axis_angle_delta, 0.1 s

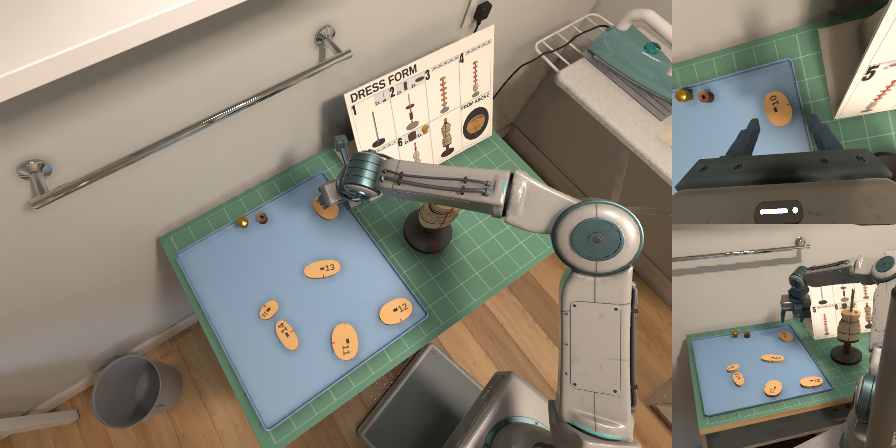R 697 -166 108, 36 -8 -93, -38 -92 -7, 69. Camera 432 135 893, 26 -29 -92, -74 -68 1

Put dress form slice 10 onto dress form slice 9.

position: 1.4 0.6 -2.2; rotation: -0.22 -0.32 0.92 11.5
